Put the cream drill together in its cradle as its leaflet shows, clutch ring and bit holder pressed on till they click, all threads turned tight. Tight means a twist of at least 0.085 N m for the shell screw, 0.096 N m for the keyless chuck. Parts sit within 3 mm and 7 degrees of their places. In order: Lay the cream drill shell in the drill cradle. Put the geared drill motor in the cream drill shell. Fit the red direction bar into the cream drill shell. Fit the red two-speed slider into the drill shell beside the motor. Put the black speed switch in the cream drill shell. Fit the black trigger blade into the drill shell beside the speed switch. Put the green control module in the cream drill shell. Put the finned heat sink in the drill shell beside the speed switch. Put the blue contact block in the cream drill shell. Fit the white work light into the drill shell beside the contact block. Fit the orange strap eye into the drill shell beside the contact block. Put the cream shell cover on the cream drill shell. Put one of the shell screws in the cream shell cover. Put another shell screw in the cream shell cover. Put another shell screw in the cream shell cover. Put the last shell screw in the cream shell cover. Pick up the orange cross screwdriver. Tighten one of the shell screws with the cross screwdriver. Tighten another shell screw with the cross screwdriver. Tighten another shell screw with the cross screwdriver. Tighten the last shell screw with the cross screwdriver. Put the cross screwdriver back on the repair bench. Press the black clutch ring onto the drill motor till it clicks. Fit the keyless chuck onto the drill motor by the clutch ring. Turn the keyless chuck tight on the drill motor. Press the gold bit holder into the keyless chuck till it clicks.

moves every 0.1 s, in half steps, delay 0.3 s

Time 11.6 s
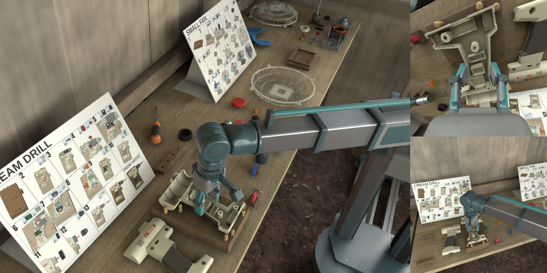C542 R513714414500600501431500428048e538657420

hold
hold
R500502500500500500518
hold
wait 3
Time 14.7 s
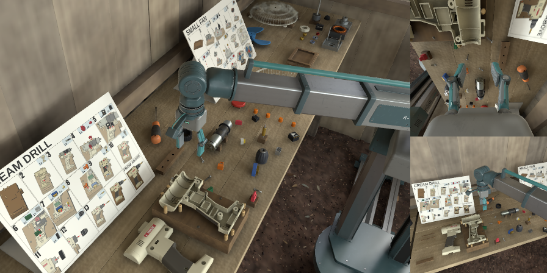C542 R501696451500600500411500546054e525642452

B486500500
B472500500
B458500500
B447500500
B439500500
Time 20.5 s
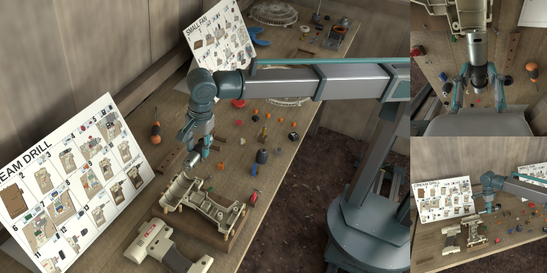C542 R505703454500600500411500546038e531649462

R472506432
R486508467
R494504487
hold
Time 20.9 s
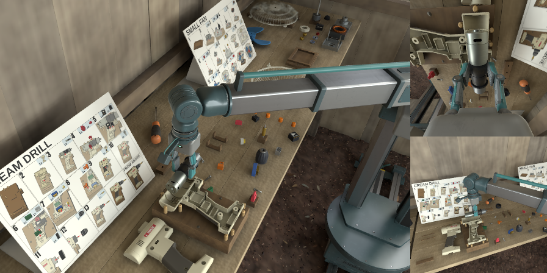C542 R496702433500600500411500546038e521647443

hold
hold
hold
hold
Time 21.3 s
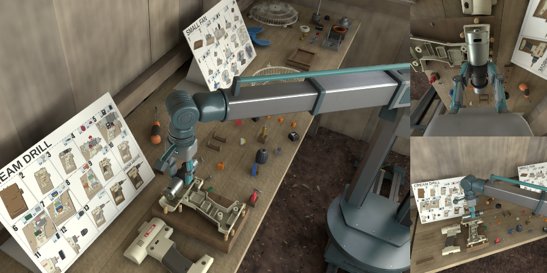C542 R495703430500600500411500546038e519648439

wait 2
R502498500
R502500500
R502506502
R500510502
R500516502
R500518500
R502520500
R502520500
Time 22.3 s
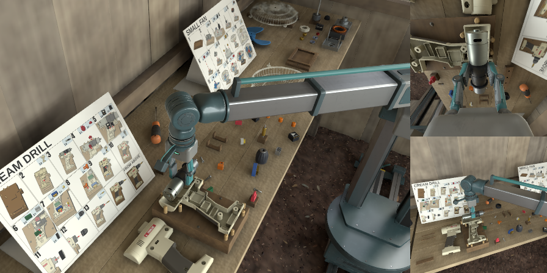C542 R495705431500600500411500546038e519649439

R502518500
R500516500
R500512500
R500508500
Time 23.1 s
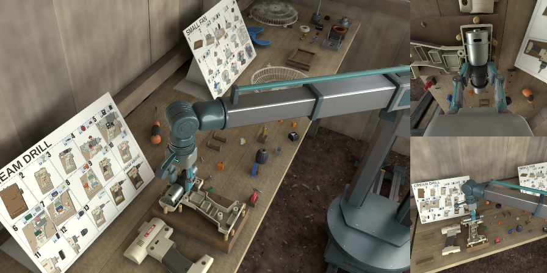C542 R495711431500600500411500546038e519655439

hold
hold
hold
hold
hold
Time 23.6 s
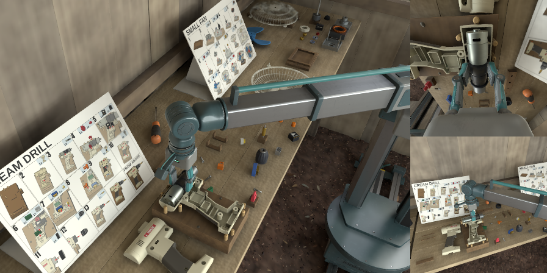C542 R495711431500600500411500546042e519655439

hold
R500490500
R500480500
R502462500
R504452501500502500484
R516458501500512500500
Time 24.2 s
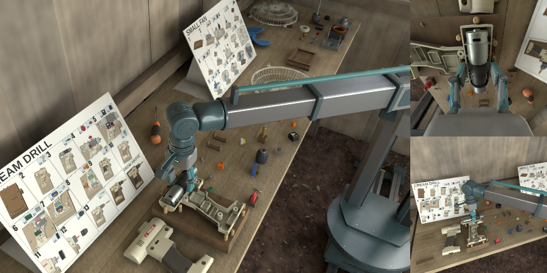C542 R495711431500600500411500546050e519655439

R533474500500528500500
R563488500500552500500
R589496501500574500500
R609498502500590500500
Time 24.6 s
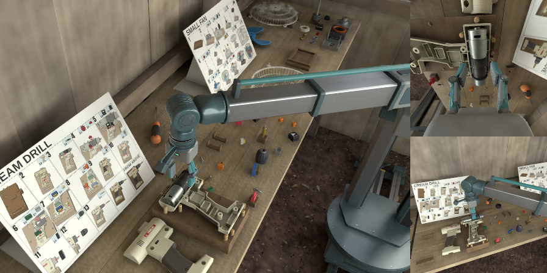C542 R496705431500600500412500548049e519650439

R619500504500598500500
R621500505500602500500
R622500503500602500500
R622502501500602498500
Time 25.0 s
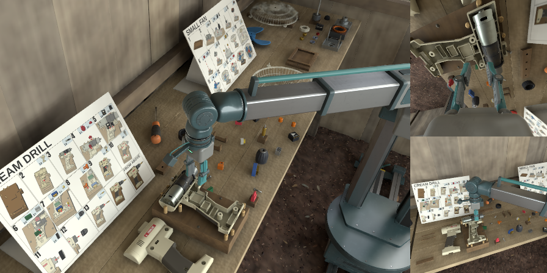C542 R508703431500600500433500575034e531648439

R622508501498602498500
R618524502498600498500
R611540503500594500500
R587544502500574500500
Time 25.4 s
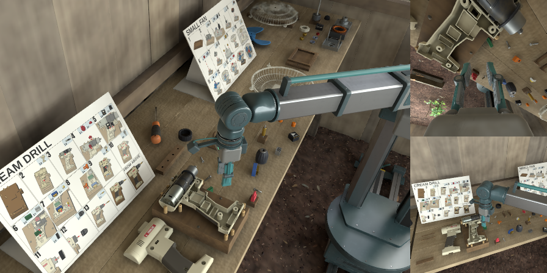C542 R525703431499600500477500597034e551649440

R559538501500550500500
R530524502500526500500
R512512500500512498500
hold
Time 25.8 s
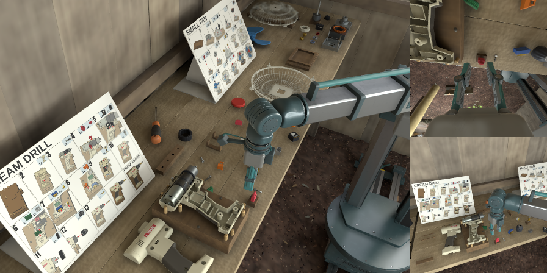C542 R545708432500600500535500594034e568653442

hold
hold
hold
hold
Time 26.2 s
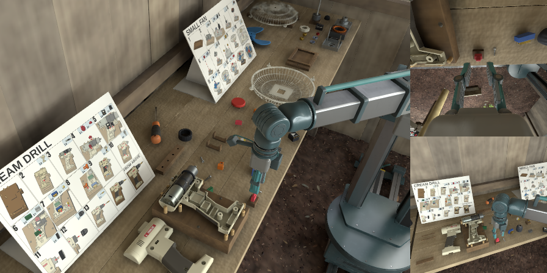C542 R549711432500600500546500589034e572656442

R500510498
R502522498
R502536498
R502544500
R500548500
R500546500
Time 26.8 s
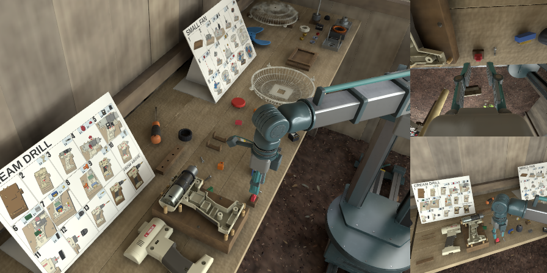C542 R549712432500600500546500589034e572657442

R500534500
R500522500
hold
hold
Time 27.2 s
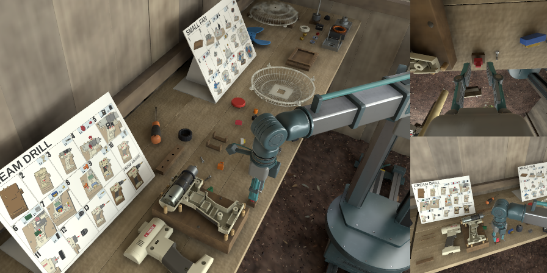C542 R549720432500600500546500589034e572663442

hold
R500500500500500500467
hold
hold
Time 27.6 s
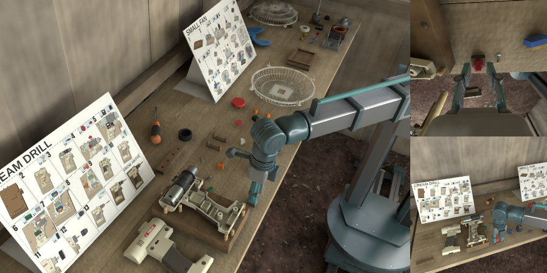C542 R549722432500600500546500589034e572665442

hold
hold
hold
hold
hold
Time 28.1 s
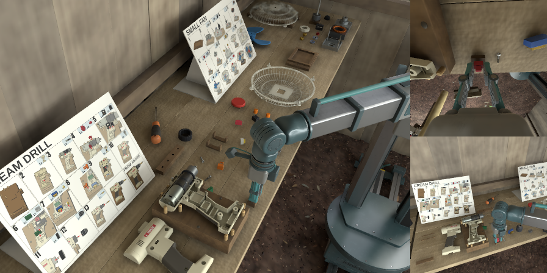C542 R549722432500600500546500589020e572665442

R500492500
R500480500
R500452500
R494430499
R474418497
R447422492
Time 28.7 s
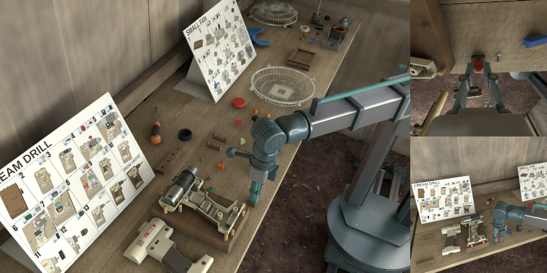C542 R549721432500600500546500589019e572664442

R405440486
R372456480
R350468478
R339472478
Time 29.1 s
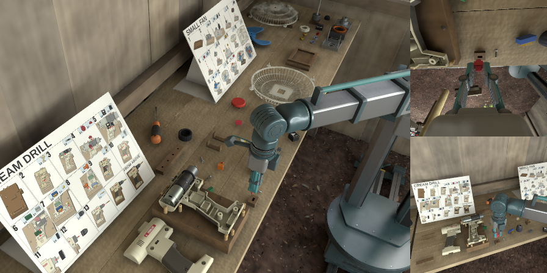C542 R546710431500600500546500589019e569655441

R343478479
R353484478
R385496484
R423506489
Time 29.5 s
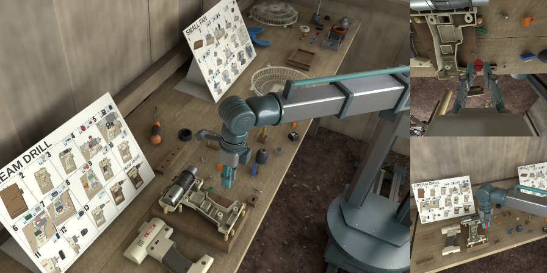C542 R524703428501600500546499589019e547649437

R460508495
R484506497
hold
hold
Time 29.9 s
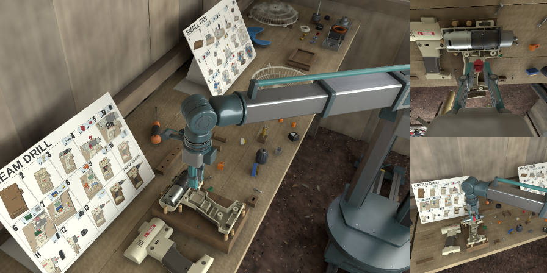C542 R504702425501600500546499589019e527647434

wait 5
R500502500
R500506500
R500510500
R500516500
R500520500
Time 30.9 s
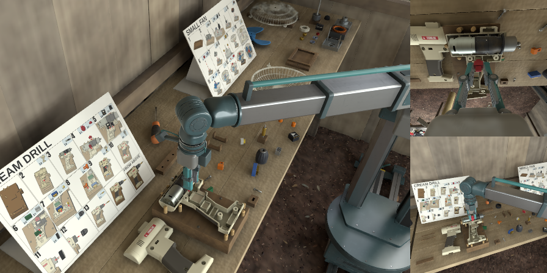C542 R502703425500600500546500589019e525648434

R500522498
R500524498
R500524498
R500524500
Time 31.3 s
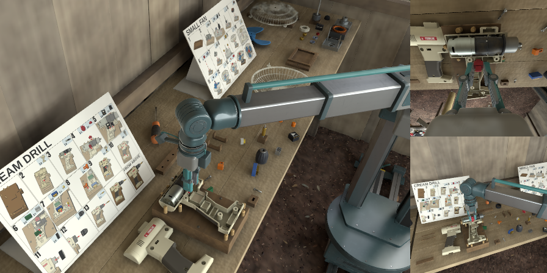C542 R502705425500600500546500589019e525650434

R500522500
R500516500
R500510500
R500506500
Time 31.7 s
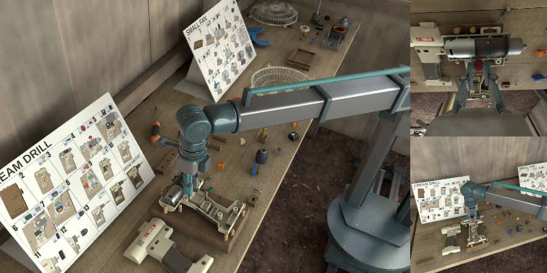C542 R502709424500600500546500589019e525653433

hold
hold
R500502500498500500510
R500502500498500500506
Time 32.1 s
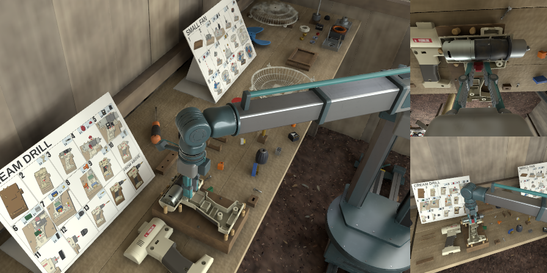C542 R502711424500600500546500589019e525655433

hold
hold
hold
hold
hold
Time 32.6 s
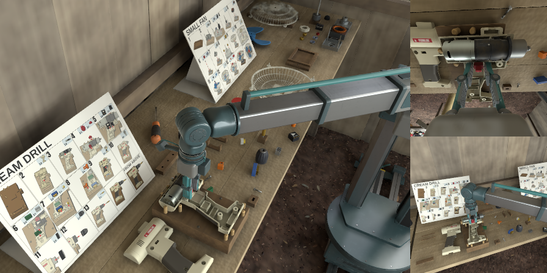C542 R502711424500600499546500589025e525655434

hold
R500492500
R500480502
R501460504500502500500
R504444511500504500513
R515448537500514500500
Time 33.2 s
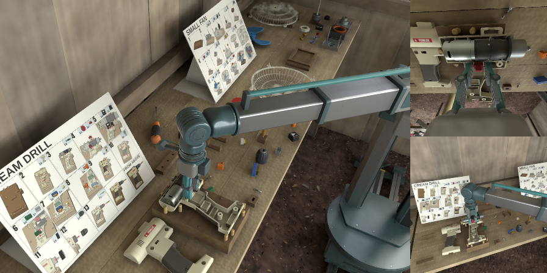C542 R502711424500600499546500589025e525655434

R529464571500526500500
R547482609502540500500
R558492635500550500500
R566498649500556500500
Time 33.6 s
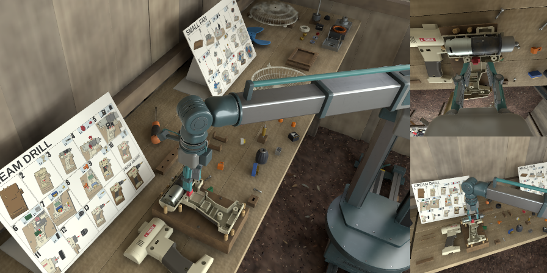C542 R503703427500600499549500587038e526649435

R566500655500558500500
R566500655502558500500
R566500655502558500500
R566500655502558500500
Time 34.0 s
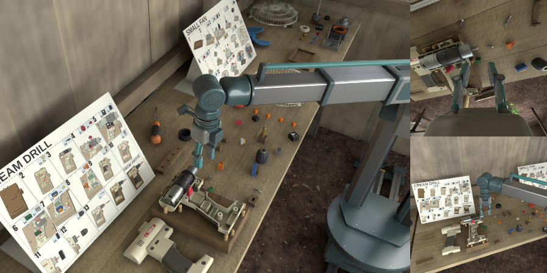C542 R511701445500600499568501573038e535647453

R566500655500558500500
R566500655500558498500
R566502655500558498500
R566514655500558500500
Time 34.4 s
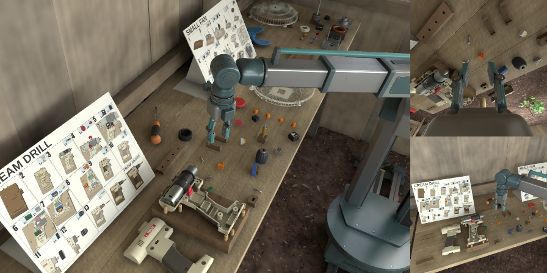C542 R523701473499600500590501544038e546647475

R567532653502558500500
R565558651502556500500
R559574639502552500500
R547570609500540500500
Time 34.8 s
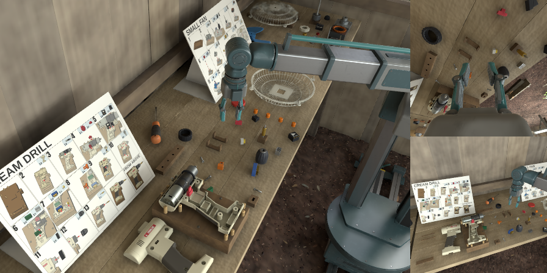C542 R533702498500600499599500513038e557647497

R533552573500528500500
R517528538
R507512518
hold
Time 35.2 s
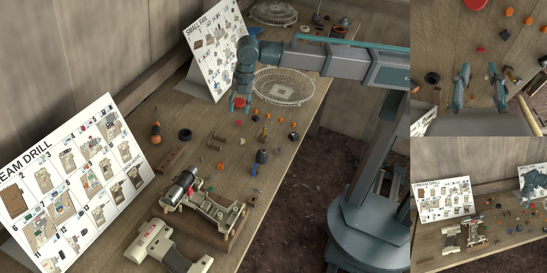C542 R542712518499600500599501488038e567656516

hold
hold
hold
hold
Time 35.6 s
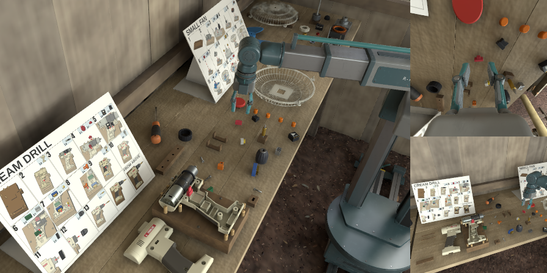C542 R544715523499600500598500482038e569659520

hold
hold
R500500498
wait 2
R498510498500498500500
R498522500500496500500
R498536500
R500544500500496498500
R500546500
R500544500
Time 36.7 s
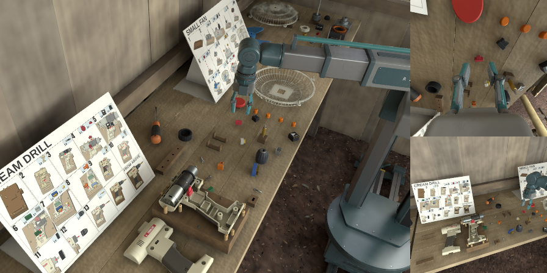C542 R544716522499600500598500482038e569660520

R500536500
R500522500
R500512500
hold
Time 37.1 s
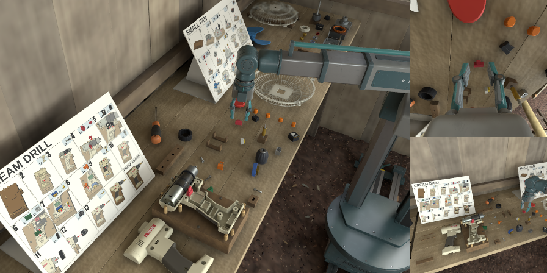C542 R544724522500600500599500484038e568666520

hold
R500500500500500502462
hold
hold
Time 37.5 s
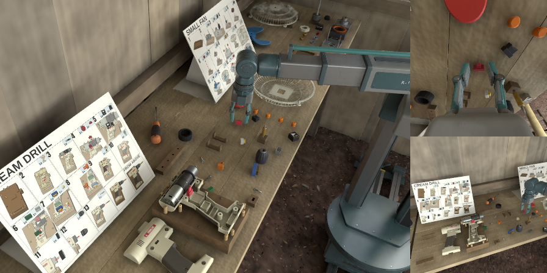C542 R544727522500600500599500484038e568669520

hold
hold
hold
hold
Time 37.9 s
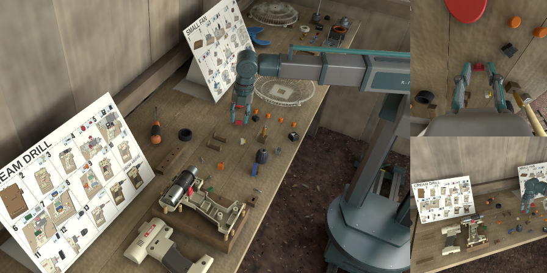C542 R544727522500600500599500484029e569669520

hold
R500492500
R500478498
R497446493500498500500
R491414484500494500500
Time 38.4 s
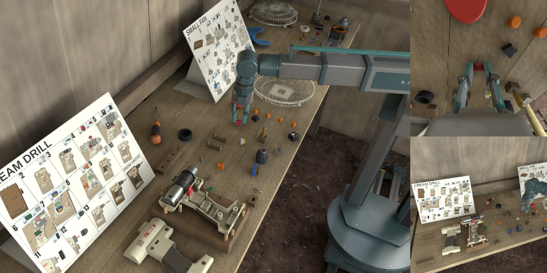C542 R544727522499600500599500484023e569669520

R471388458500482500500
R453380428500468498500
R434394398500456498500
R423416380500450498500
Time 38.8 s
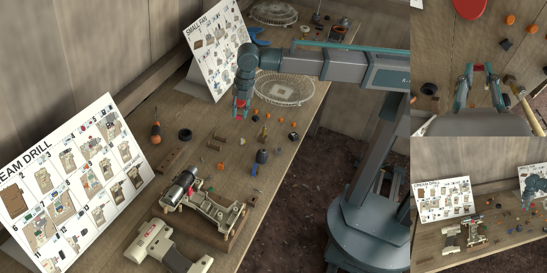C542 R543720522499600500599501485023e569663519

R417448370500446500500
R415474368500444500500
R413490368500444500500
R415498368500444500500
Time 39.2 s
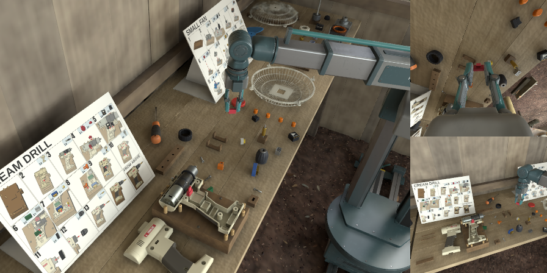C542 R533701506500600500600500509023e559648508

R415500368498444502500
R415500368498444502500
R415500368498444502500
R415500368500444500500
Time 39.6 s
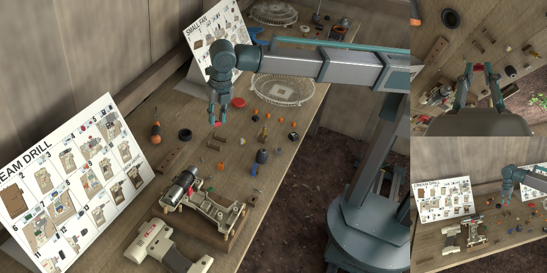C542 R519699484500600501592499539023e545645489

R415502368500446500500
R415506370500446500500
R418522375500448500500
R424536384500450500500
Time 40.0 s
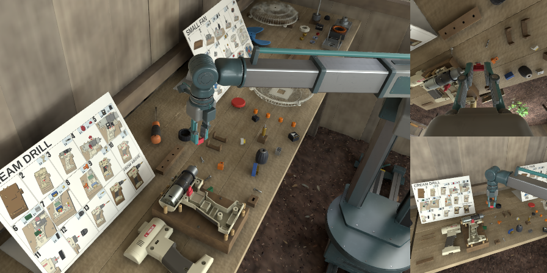C542 R506699463500600500575500566023e532645471

R444540410498462500500
R462532440498474502500
R481518470
R492508488
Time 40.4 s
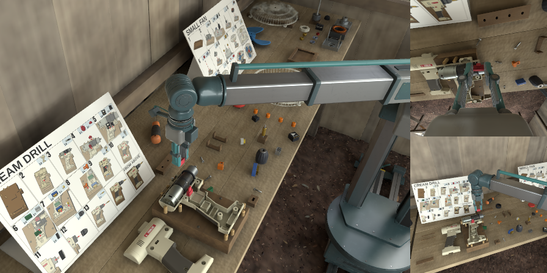C542 R493703443500600501554499584023e518647452

hold
hold
hold
hold
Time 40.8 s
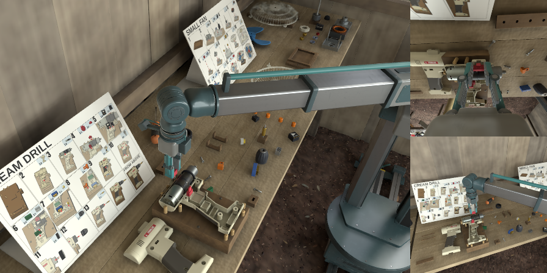C542 R489706438499600500546500589023e513650445

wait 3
R500504500
R500506500
R500512500
R500518502500502498500
R500522502
R500524502
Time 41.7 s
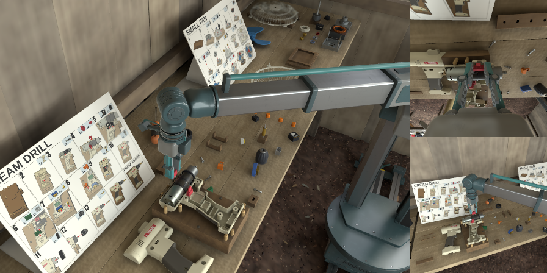C542 R489706438499600500547501589023e513651445

R500520500
R500514500
hold
hold
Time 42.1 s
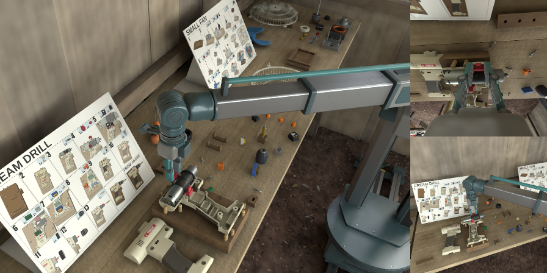C542 R489709438500600500547500588023e513654445

R500502500500500500510
R500502500500500500506
hold
hold
